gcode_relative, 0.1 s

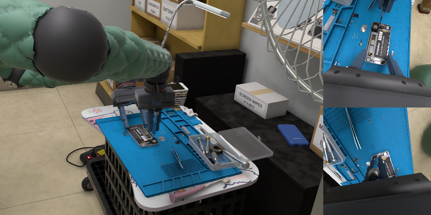R 775 -4 71, 1 0 -100, -98 -18 -1, 10. L 729 104 24, 22 -64 -74, -94 -33 1, 57. Base. Camera 645 -1005 618, 14 89 -43, 99 -12 6

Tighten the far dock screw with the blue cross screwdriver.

T1 G91 G1 X0.0 Y0.0 Z0.0 A0.0 B0.0 C0.0 S0.3
T2 G91 G1 X0.0 Y0.0 Z0.0 A0.0 B0.0 C0.0 S56.7
